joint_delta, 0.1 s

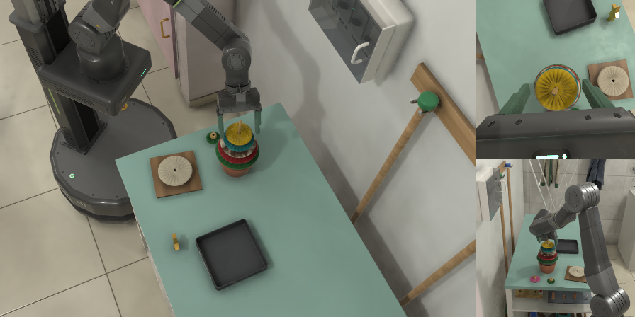R joints -1 34 89 -32 46 -104, 613 -131 199, 26 -37 -89, -82 -57 0, 90. Torso joints 441. Base. Camera 887 -887 1454, -17 47 -87, 91 42 5

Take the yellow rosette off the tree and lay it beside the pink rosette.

R501504505495491506500 B500500500
